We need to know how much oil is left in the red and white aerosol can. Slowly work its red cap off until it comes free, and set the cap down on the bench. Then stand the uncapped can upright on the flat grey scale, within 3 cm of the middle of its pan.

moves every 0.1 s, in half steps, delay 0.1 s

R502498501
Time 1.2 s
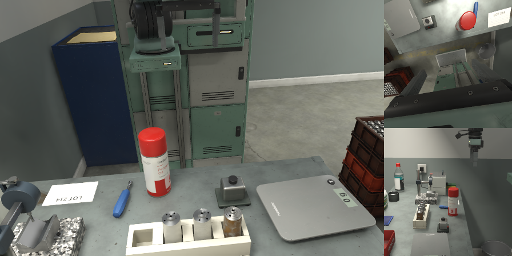C530 R496540414500600500400500491110e468441483

R498502499
R492508494
R482518484500498500500
R473530472500496500500
R463544459500496500500
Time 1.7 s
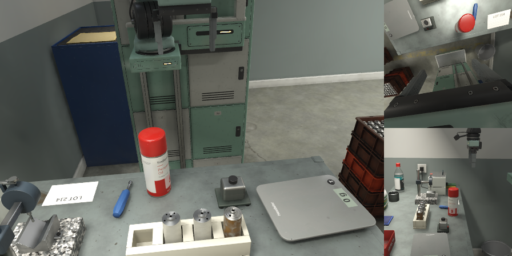C530 R493543411500600500400500490110e468441481

R454552448500496500500
R446560442500494500500
R443562439497494500500
R446564442497494500500
R450566447499494502500
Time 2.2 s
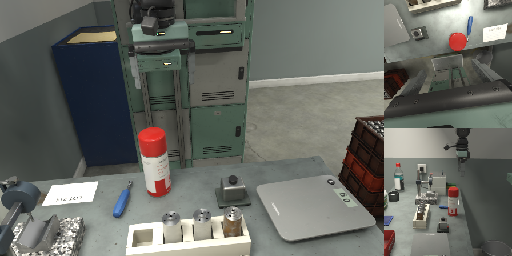C530 R480559396500600500401500485110e469445464

R458564456500494500500
R470560467
R483544482
R494526495
R500512500
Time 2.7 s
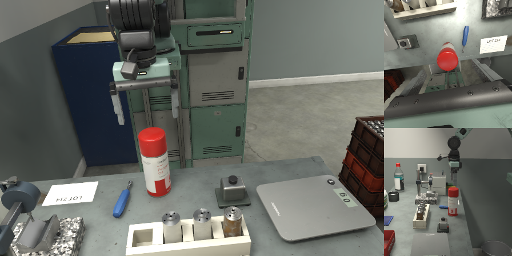C530 R471574387500600501402500482110e468453446

R502506501
R500502503
R500500503
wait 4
R502498504
hold
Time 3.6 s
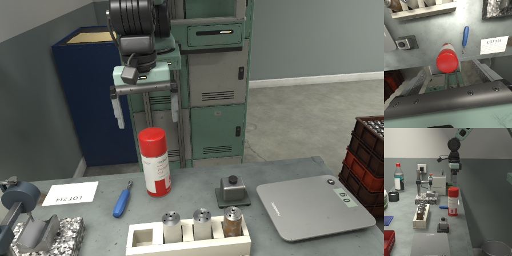C530 R471575387500600500402500482110e468454445

hold
hold
R500506503
R502516504
R503532502
R503548502
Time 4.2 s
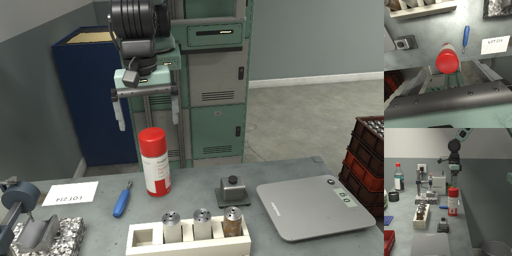C530 R471579387500600500402500482110e468456443

R503560502
R503564502499500502482
R503556502
R500544503
R500530503
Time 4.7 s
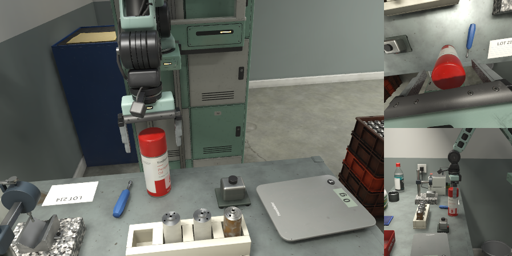C530 R472593387499600500402499482110e469462434

R500520503
R500508503
hold
R502498501
R502498501498500499460
R502498501498500499460
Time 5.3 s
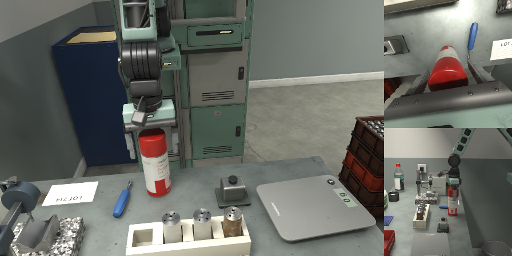C530 R472597387500600500402500482092e469465431

R500498503500500500460
hold
R500498503500500500460
R500498503500500500490
R502498501500500500490
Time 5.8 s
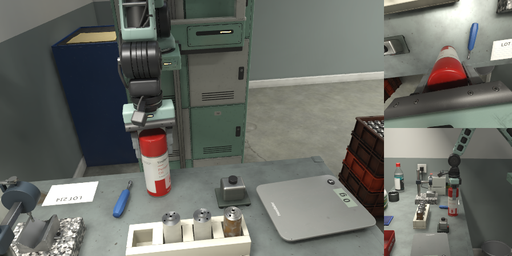C530 R472597387500600500402500482065e469465431

R502498501500500500490
hold
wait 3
R503498502499500504500
R508496503498500506500
R514496505498500513500
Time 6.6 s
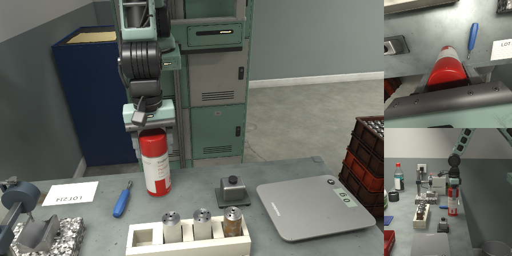C530 R472597387499600500402499482065e470465431

R519494505497500518500
R525496507496500522500
R530496507495500526500
R531498509495500526500
R531500509495500526500
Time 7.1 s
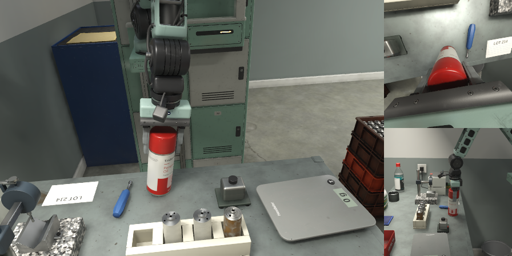C530 R477596388481598496403481482065e489466435

R530500507495500526500
R531502509495500526500
R530502507495500524500
R525504507496500522500
R519504505497500518500
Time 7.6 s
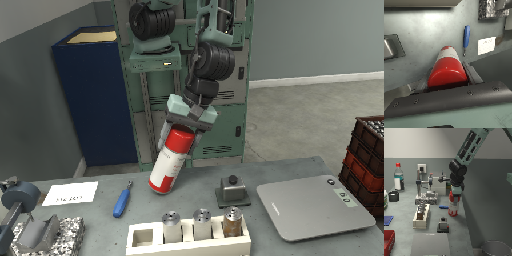C530 R486597390456589492412455484065e517475444

R516504505498500513500
R514502505497500510500
R512502504498500509500
R510502503500500507500
R509504504498500506500
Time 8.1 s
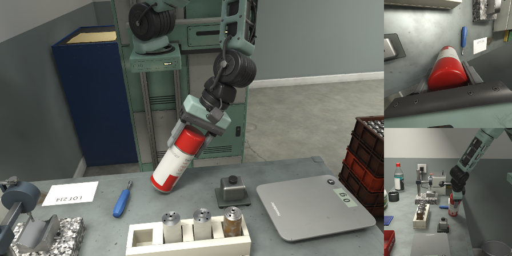C530 R489598390445583490418444485065e525480447

R509504504499500504500
R509506504500500503500
R510506503
R509508504501500498500
R512510504
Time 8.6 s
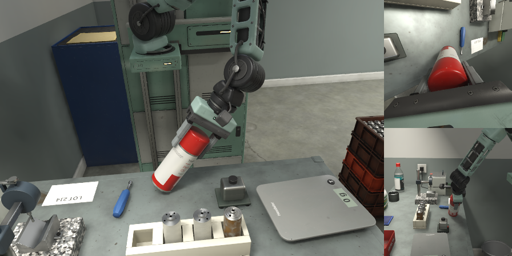C530 R491598391439579489422438486065e530485449

R514512505501500496500
R514514505
R514516505
R514518505
R514520505
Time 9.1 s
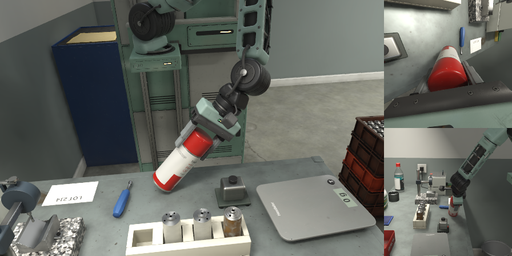C530 R493600391437576488425436487066e533488450

R514520505
R514520505
R511518506
R509518504
R506516505
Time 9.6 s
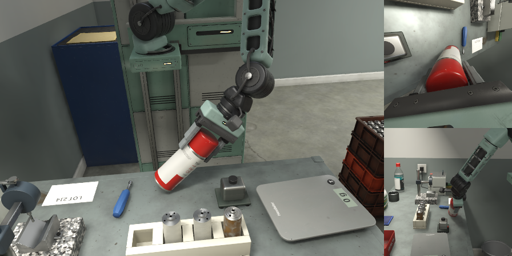C530 R495601391436576488425435487068e534489450

hold
hold
R498506503504500485500
R492500501503500482500
R486492499504500478500
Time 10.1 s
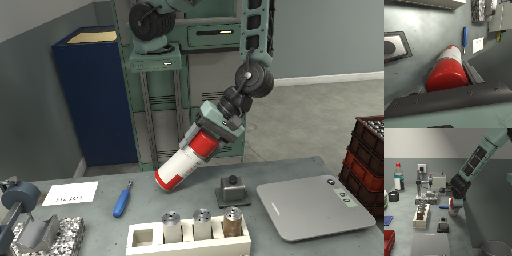C530 R495601391439579488423438486067e532487449

R481488498504500478500
R477486497504500475500
R474486498505500474500
R470486497505500471500
R468488496505500471500
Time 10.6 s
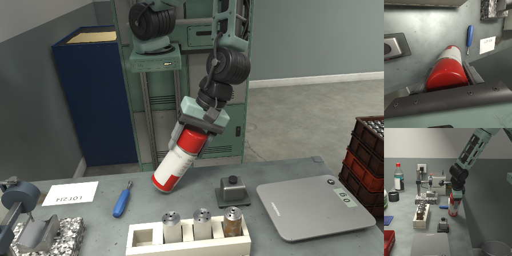C530 R489598390460591492410459484067e514474443

R466488495506500469500
R466488495506500469500
R465490496506500469500
R465494496506500469500
R468496496506502469500
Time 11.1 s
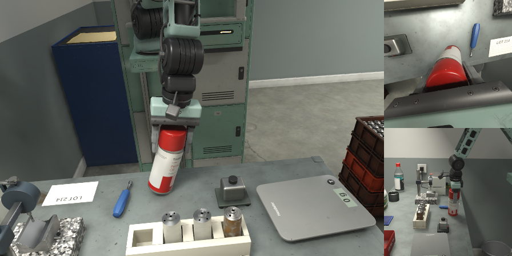C530 R481597389485599496403485482067e491466436

R471498495506500472500
R472500497504500475500
R477500497503500480500
R483500499503500482500
R488500499502500487500
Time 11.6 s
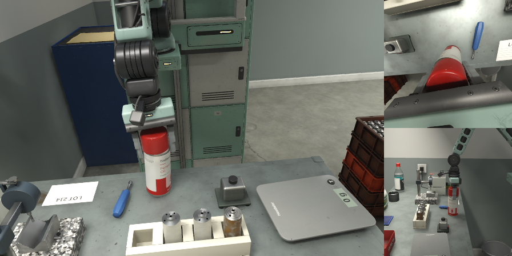C530 R473597387508600501402508482067e464465431

R492500501500500493500
R496500502500500497517
hold
hold
hold
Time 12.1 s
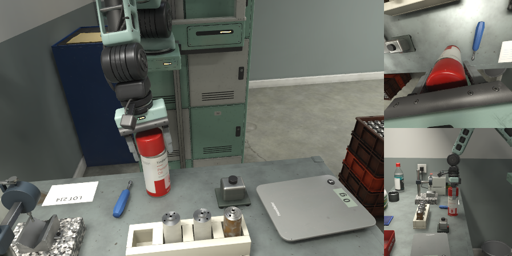C530 R472598387514599501403514482084e457466429

R500496503
R500492503500500503500
R502486501500500507500
R502478501498500513500
R502472501497500518500
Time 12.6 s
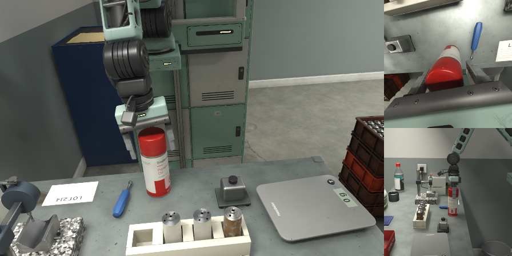C530 R472596387510599501402510482084e459465431

R502474501498500516500
R500482503499500512500
R500490503
hold
hold
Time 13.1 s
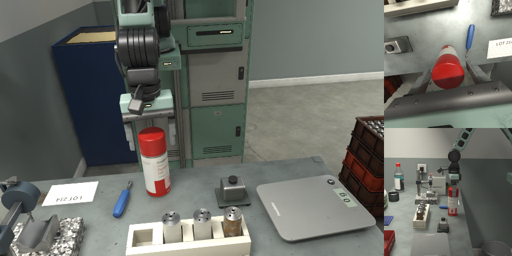C530 R472591387500600500402500482084e468462435

R500500503500500500476
hold
hold
hold
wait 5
R502498501500500500493
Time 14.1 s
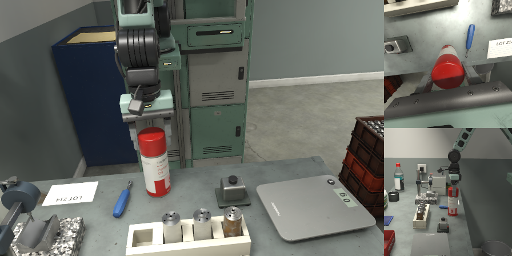C530 R472591387500600500402500482065e468462435

R502496501
R500494503
R500490503500500500504
R500486503
R502482501
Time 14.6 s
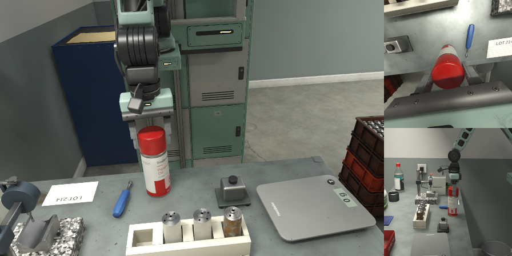C530 R472590387500600500402500482065e468461435

R502478501
R500472503
R500466503
R500464503
R502470501
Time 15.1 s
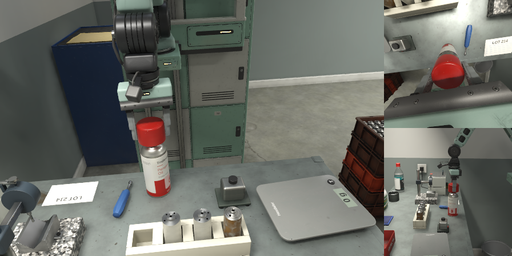C530 R472583387500600500402500482065e468458439

R502478501
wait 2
R500498503
hold
R502498501
R506498495
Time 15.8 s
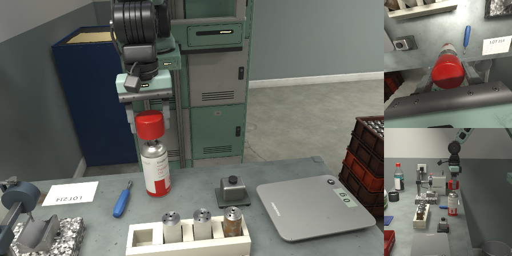C530 R472580387500600500402500482065e468456442

R517498488
R532500474
R546500459
R560500445
R569508439
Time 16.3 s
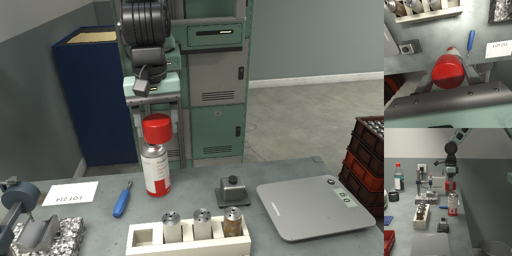C530 R478580381500600500402500482065e471459439

R560538448
R543570463
R523594480
R509602494
R500604503
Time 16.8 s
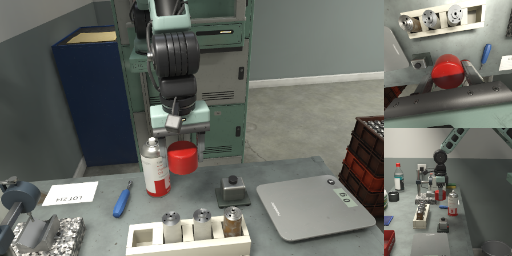C530 R491593369500600501402500482065e479472425

R499600504
R500586503
R500568503
R500548503
R500532503
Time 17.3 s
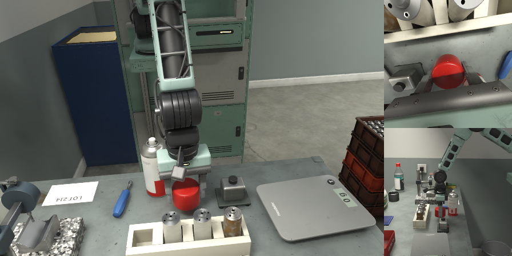C530 R491618369500600500402500482065e481488414

R500520500
R500514500
R500508503
hold
hold
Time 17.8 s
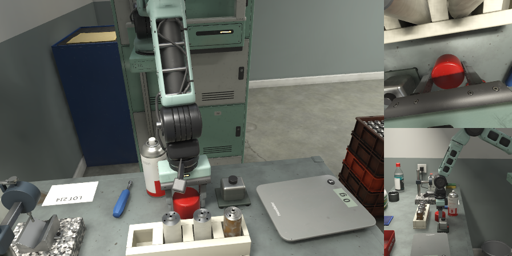C530 R491624369500600500402500482065e482492412

R500500503500500500523
hold
hold
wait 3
R502492501
R502484501
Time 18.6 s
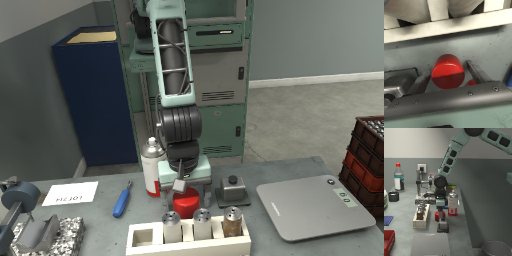C530 R491624369500600500402500482088e482492412

R500466503
R500444503
R500422503500500500522
R500406503
R500394500
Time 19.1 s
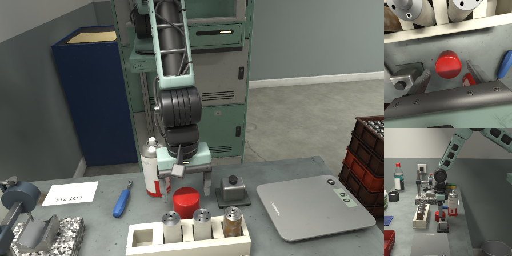C530 R491611369500600500402500482088e480480419

R499392502
R493394510
R479398524
R460420540
R438454558
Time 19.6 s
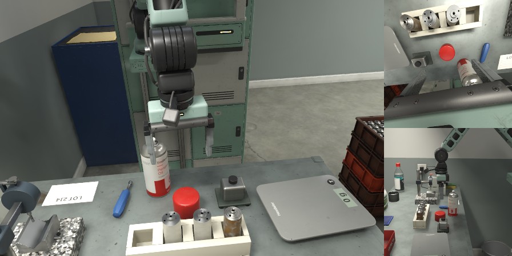C530 R489586371500600500402500482110e477467430

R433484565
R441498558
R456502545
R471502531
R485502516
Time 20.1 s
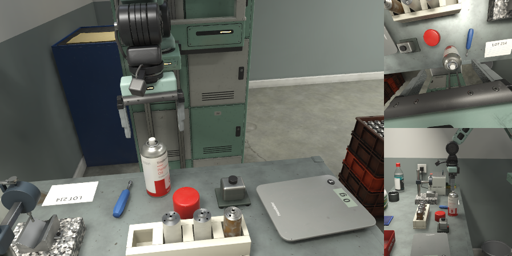C530 R474580385500600500402500482110e468457441

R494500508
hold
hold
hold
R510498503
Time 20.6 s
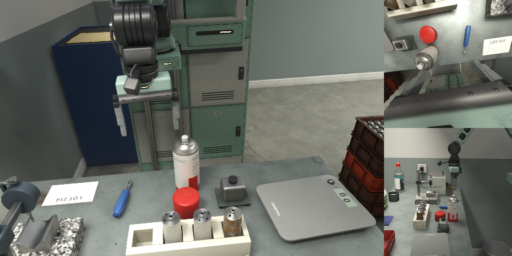C530 R471581387500600500402500482110e467456442

R522498504
R541498506
R558498506
R565498507
R561498506
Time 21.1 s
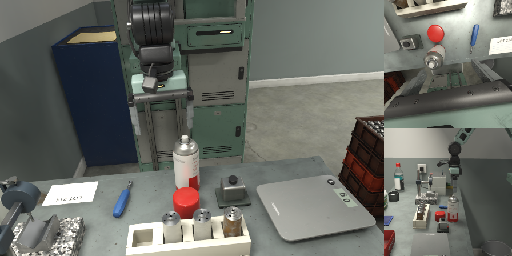C530 R483581388500600500402500482110e473457442

R544498505
R526500505
R513500502
R508498503
hold
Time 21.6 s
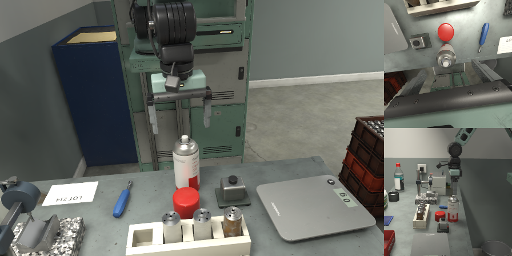C530 R490581388500600500402500482110e477457442

R503498502
hold
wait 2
R500506503
R500516503
R502534501
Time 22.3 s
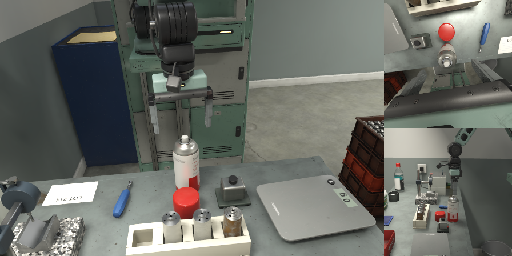C530 R490581388500600500402500482110e477457442

R504550501
R504560501
R503562502499500502482
R503556502
R503546502
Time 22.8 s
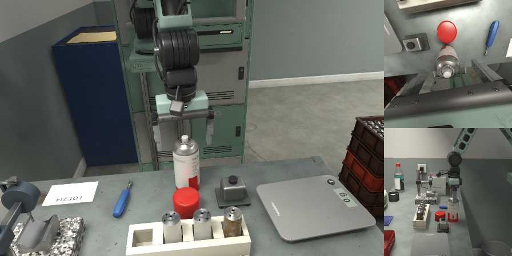C530 R491595388500600500402500482110e479464433

R502530501
R500520503
R499508502
hold
hold
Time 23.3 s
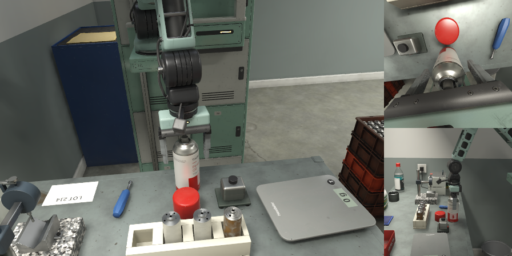C530 R491603388500600500402500482092e481469428

R500498503500500500460
R500498503500500500460
R500498503500500500460
hold
R502498501500500500460
R502498501500500500490
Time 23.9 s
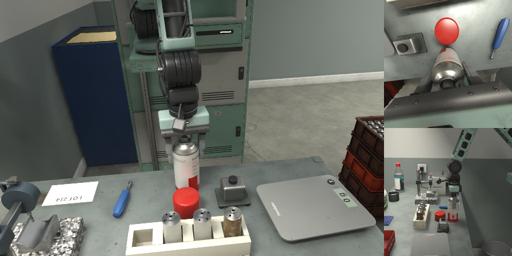C530 R491603388499600500402499482066e481469428

R502498501498500499490
R500498503498500499490
hold
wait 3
R502490501
R502478501
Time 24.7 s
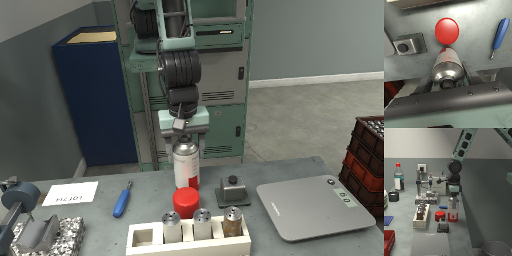C530 R491603388500600500402500482066e481469428

R502458501
R502438501
R514420498
R532412491500498500500
R559430485500494500500
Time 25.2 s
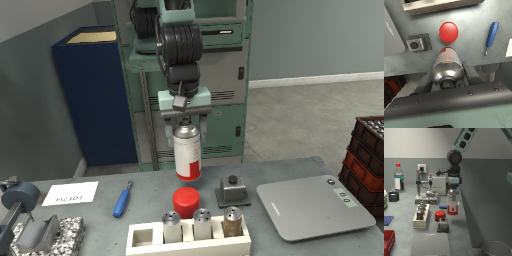C530 R493588388500600500402500482066e480462436

R581454476500490500500
R595478471500490500500
R600492471500490500500
R600498471500490500500
R600496471498488499500
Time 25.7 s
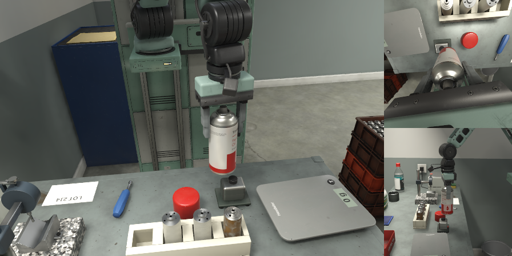C530 R518580379500600500404500473066e491465437

R600496471498490499500
R600496471500490500500
R600500471500490500500
R597502471498490499500
R593512473498488499500
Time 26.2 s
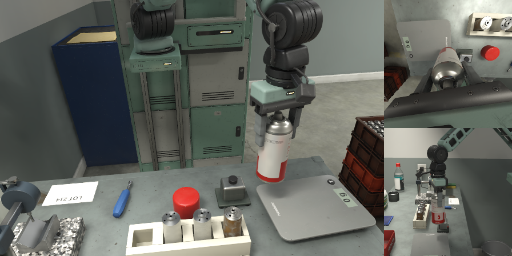C530 R542581372499600500406500465066e501474432

R585524477498488499500
R566538482
R541542489
R518536493
R506522499
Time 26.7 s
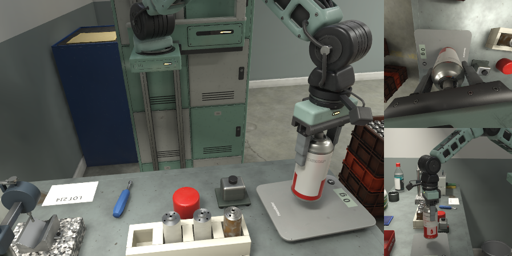C530 R560590366500600500409500459066e513491426

R500508503
hold
R499496502
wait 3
R499496502
R497496500
hold
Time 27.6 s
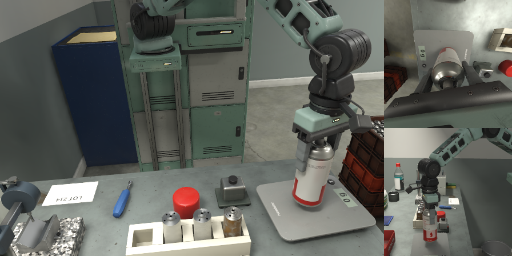C530 R560592366500600500409500459066e513493425

hold
hold
R500506503
R502516504
R502520504
R500518503
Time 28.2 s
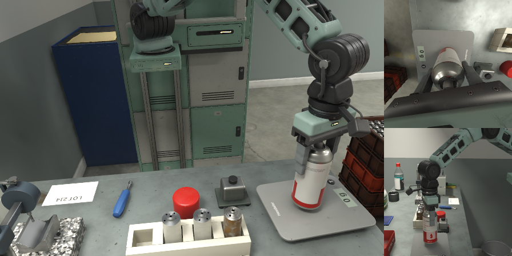C530 R560595366500600500409500459066e514495425

R499516502
R499512502
R500504503
hold
hold
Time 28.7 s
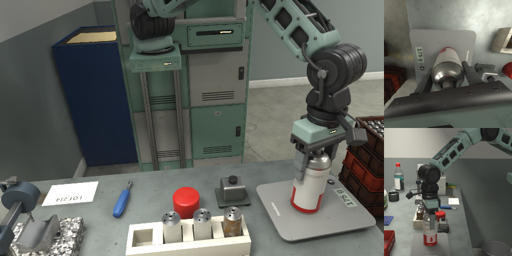C530 R560598366500600499409500459066e515496424

R500500503500500500534
hold
hold
hold
hold
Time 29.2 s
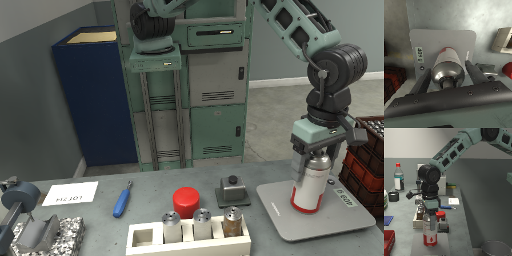C530 R560598366500600500409499459095e515496424

R499498502
R499494502
R499486502
R500470503
R500452503
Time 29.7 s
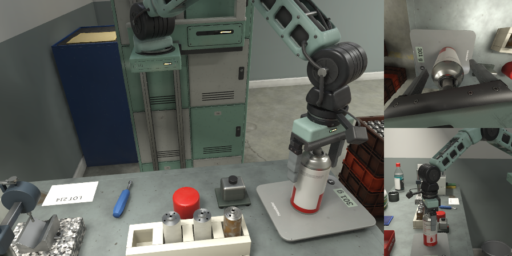C530 R560597366500600500409500459100e514496424

R500434503
R500418503
R490410513
R478410529
R468424546
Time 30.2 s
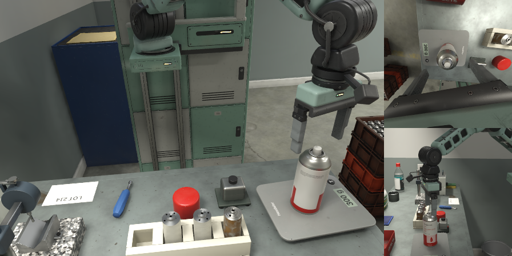C530 R559577368500600499409500459100e511486429

R458444559
R454458561
R459468554
R471476541
R482484527
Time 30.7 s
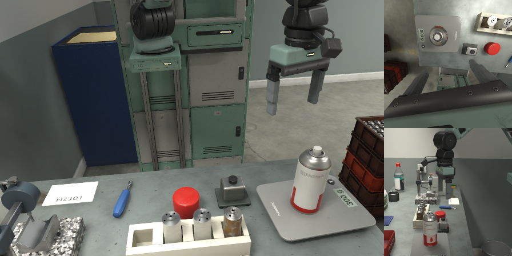C530 R548565382500600499409500459100e502467440

R491492516
R494496508
hold
hold
hold
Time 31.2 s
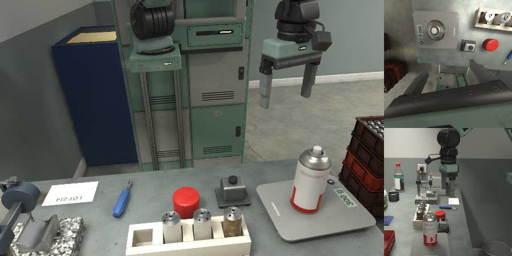C530 R546563384500600500409500459100e500464443

hold
hold
hold
hold
hold
